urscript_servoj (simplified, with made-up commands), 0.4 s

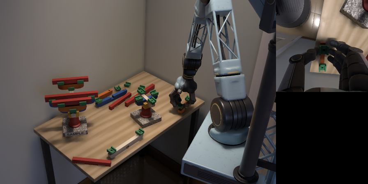R joints 50 31 -1 132 15 14 -59, 381 -371 69, 8 -2 -100, 99 -11 8, 27, tips 0 -19 177, 30 32 178, 0 31 179, -30 31 178. Torso joints 469. Camera -102 1186 1226, 36 -74 -56, -89 -45 1
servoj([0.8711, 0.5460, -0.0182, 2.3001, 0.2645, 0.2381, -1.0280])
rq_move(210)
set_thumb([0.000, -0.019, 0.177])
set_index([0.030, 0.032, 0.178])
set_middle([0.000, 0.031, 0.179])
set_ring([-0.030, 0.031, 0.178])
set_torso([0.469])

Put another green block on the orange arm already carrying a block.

servoj([0.8817, 0.5706, -0.0066, 2.2970, 0.2666, 0.2172, -1.0333])
rq_move(234)
set_thumb([0.000, -0.008, 0.173])
set_index([0.030, 0.032, 0.177])
set_middle([0.000, 0.012, 0.174])
